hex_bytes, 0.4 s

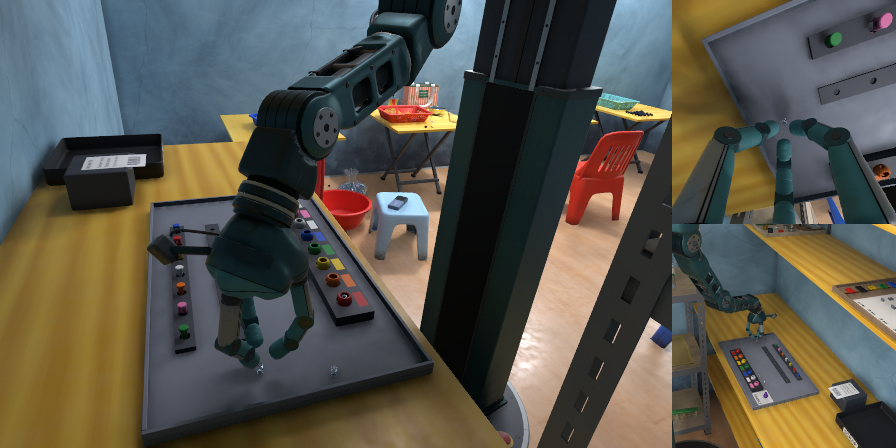R -66 344 364, 0 100 0, 48 0 88, 16, tips 0 -16 152, 14 8 153, -14 8 153. Base. Camera 394, 2 46 89, 100 -5 0

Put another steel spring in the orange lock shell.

81C7ED89B800800800E38800800800800800800800800800800800800
